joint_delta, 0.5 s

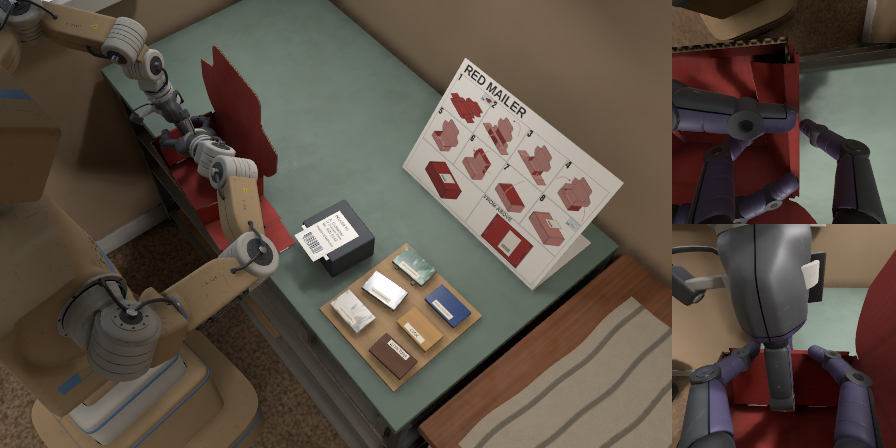R joints 62 -2 -67 69 -35 -8 142, 459 194 848, 21 89 -41, 97 -23 0, 56, tips 0 -36 146, 0 36 147. L joints 107 28 -112 92 -62 9 52, 466 190 804, 12 -18 -98, 25 96 -14, 37, tips 0 26 146, 0 -27 146. Torso joints 388. Base. Camera -7 -754 1985, 39 37 -84, 69 -73 0

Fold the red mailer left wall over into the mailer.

R504497499495488496504504t500500500i500504501 L489427473486457437553493t500492500i500499500 B500500500
